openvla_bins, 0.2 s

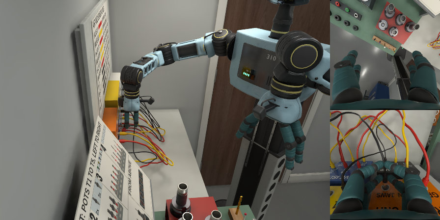R -142 60 1043, -8 87 49, 12 50 -86, 0, tips 19 -9 130, 19 6 129, -19 12 131, -19 -12 131. L 239 81 574, -5 87 50, -60 -42 68, 112, tips 19 66 131, 19 -66 131, -19 -66 131, -19 66 131. Base. Camera 1646, 5 -87 -49

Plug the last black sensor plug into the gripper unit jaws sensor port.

125 130 127 128 128 128 0 128 128 128 128 128 128 128 128 128 128 128 128 128 128 128 128 128 128 255 128 128 128 128 128 128 128 128 128 128 128 128 128 128 128
